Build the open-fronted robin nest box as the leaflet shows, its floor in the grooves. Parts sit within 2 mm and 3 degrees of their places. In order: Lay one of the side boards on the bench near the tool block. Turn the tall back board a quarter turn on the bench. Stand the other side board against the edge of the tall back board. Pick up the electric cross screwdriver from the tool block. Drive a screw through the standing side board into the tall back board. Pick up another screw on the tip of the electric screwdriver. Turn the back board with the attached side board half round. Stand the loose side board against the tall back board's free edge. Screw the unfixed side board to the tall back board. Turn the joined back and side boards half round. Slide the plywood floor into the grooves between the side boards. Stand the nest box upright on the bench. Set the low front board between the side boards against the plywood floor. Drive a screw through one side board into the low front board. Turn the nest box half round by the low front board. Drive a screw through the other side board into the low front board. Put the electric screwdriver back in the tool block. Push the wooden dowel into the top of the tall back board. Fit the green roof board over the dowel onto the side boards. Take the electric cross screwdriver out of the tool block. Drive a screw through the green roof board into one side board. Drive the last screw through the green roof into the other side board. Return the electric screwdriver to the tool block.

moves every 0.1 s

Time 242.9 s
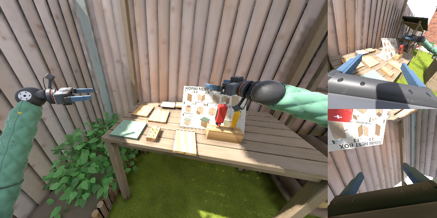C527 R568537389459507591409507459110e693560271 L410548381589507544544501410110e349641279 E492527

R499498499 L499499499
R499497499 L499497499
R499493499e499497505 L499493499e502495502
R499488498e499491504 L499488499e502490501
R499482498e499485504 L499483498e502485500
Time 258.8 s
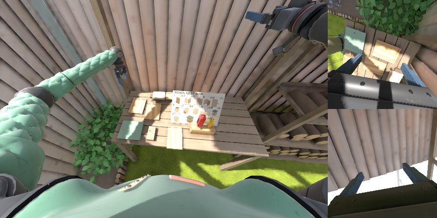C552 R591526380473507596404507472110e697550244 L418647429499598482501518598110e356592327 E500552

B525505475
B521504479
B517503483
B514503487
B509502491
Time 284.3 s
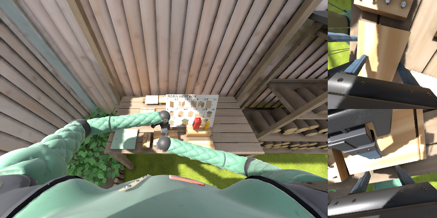C552 R503717320500597524600499503070e623666272 L502713343501598480497520598088e384639316 E500552

R500510507 L501512490
R500507507 L501510490
R501503503 L501506494
R501499500 L501502498
R501499496e502499501 L500500502
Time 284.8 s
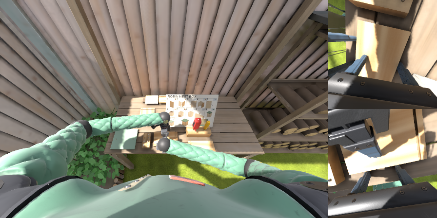C552 R503721320500597524600500501070e623667271 L502718343501598479499521598085e385640316 E500552

R500499493e501499500 L500499505499500500510
R500499494e501500500 L500499505
Re499500501
L499499500500500500490
hold
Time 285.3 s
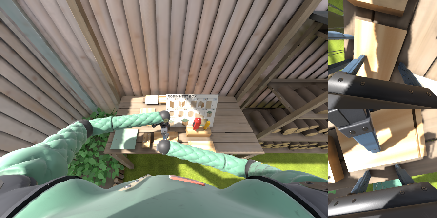C552 R503721318500597526600500501070e624666270 L502718345501597478499522597095e385640316 E500552

hold
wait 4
R501499499
hold
hold
hold
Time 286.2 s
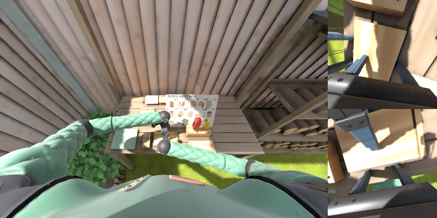C552 R503721318500597526600500501070e624666270 L502718345501597477499523597085e385640316 E500552

L500492499
L500485499
L498478499
L495475500501500500460e493489507
L486477502502500500500
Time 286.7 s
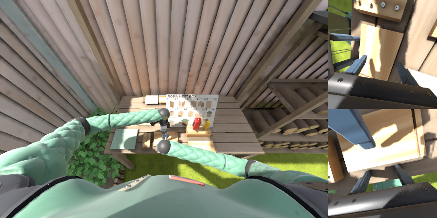C552 R503721318500597526600500501070e624666270 L501709345501598479499521598082e383637318 E500552

L476482504503500500500
L468488505504500500500
L465492505504500500500
L464494505504500500500
R500497499 L464495506505500500500
